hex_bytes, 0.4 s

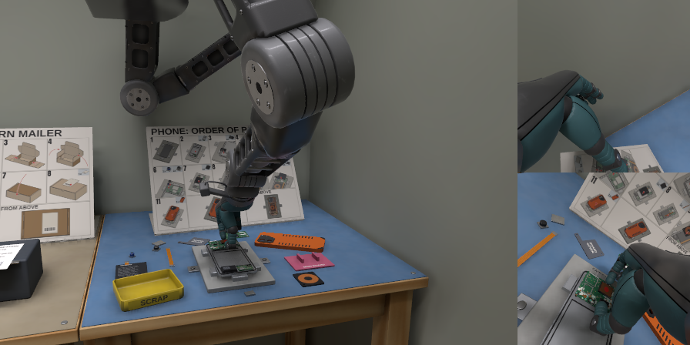R -69 342 862, 0 100 0, -30 -1 95, 18, tips 17 24 107, 17 70 107, 7 44 66, -10 41 58. L 99 39 1106, 0 100 0, -95 0 -30, 96, tips 15 12 123, 21 -106 124, 4 -106 125, -13 -107 122. Base. Camera 368, 0 20 98, 100 -1 0

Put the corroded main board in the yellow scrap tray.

7FF8097C1800800800F7480080080080080080080080D7E280080D7F0800800800800800800000800800800800800800800800800800800800800800800
